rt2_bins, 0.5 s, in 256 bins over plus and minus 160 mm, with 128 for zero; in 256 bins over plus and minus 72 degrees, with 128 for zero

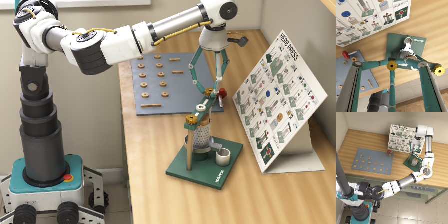R 573 -474 202, 0 0 -100, -79 -61 0, 26, tips 0 -18 198, 17 8 199, -17 11 199. Base. Camera 272 -1814 1025, 11 83 -55, 99 -12 2

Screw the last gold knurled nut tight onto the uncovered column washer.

0 128 128 129 128 128 25 239 128 128 128 127 129 129 127 127 128 128 128 128
